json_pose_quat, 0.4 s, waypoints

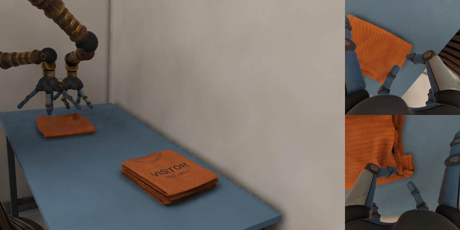R 655 50 885, 0 0 -100, 100 7 0, 49, tips 0 -34 179, 145 0 159, 0 34 179, -145 0 159. L 359 -91 947, 0 0 -100, -75 -67 0, 34, tips 0 27 179, 146 0 157, 0 -26 179, -146 0 157. Base. Camera -816 -1441 1489, 84 45 -30, 49 -87 7
{"right": {"position": [0.655, 0.050, 0.885], "rotation": [0.001, 0.682, 0.731, 0.001], "gripper": 0.049, "thumb": [0.000, -0.034, 0.179], "index": [0.145, 0.000, 0.159], "middle": [0.000, 0.034, 0.179], "ring": [-0.145, 0.000, 0.159]}, "left": {"position": [0.359, -0.091, 0.947], "rotation": [0.001, -0.913, 0.409, 0.002], "gripper": 0.034, "thumb": [0.000, 0.027, 0.179], "index": [0.146, 0.000, 0.157], "middle": [0.000, -0.026, 0.179], "ring": [-0.146, 0.000, 0.157]}, "base": [0.000, 0.000, 0.000]}

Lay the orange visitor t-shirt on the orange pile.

{"right": {"position": [0.631, 0.002, 0.893], "rotation": [0.001, 0.635, 0.772, 0.014], "gripper": 0.038, "thumb": [0.000, -0.032, 0.179], "index": [0.146, 0.000, 0.157], "middle": [0.000, 0.032, 0.179], "ring": [-0.146, 0.000, 0.158]}, "left": {"position": [0.356, -0.097, 0.934], "rotation": [0.012, -0.914, 0.405, -0.004]}, "base": [0.000, 0.000, 0.001]}
